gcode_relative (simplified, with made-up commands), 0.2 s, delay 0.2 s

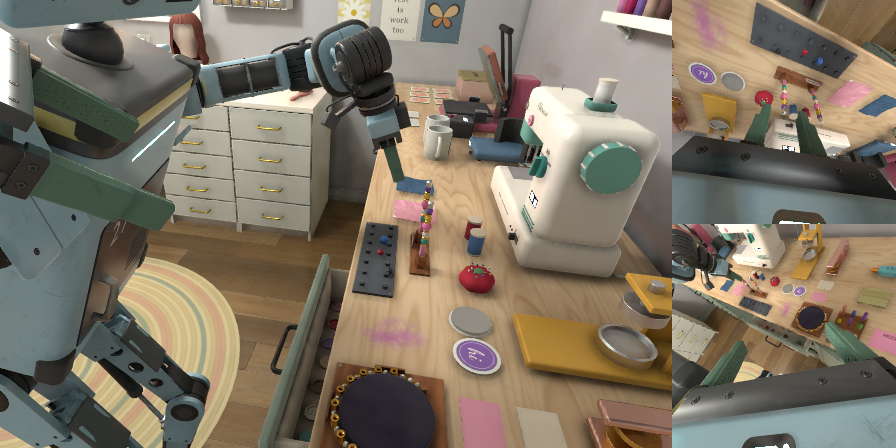R 268 -319 410, 62 48 -62, 49 -86 -17, 110. L 536 114 234, 37 7 -93, 1 100 8, 36. Base. Camera 406 -601 529, 3 86 -50, 100 -1 4

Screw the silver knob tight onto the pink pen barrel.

T2 G91 G1 X-0.3 Y-1.0 Z1.1
